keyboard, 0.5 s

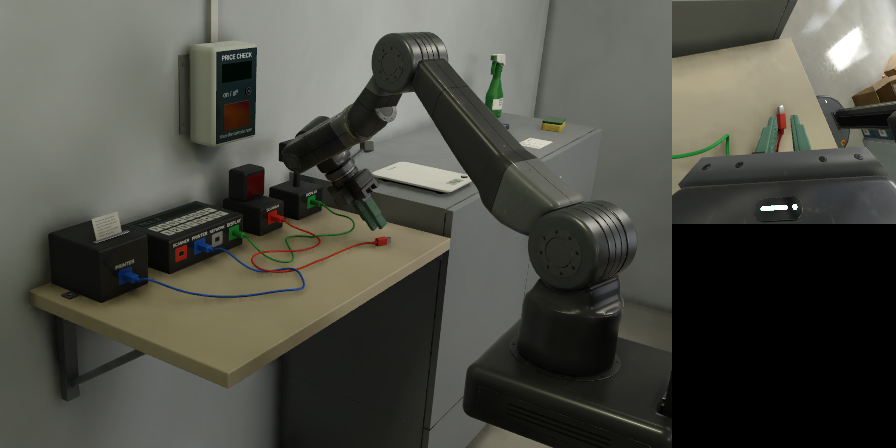R 119 568 1640, 60 80 -4, 52 -42 -74, 19. Camera 616, 2 33 94, 100 -5 0

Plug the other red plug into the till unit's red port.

> d1 f15 w3 e2
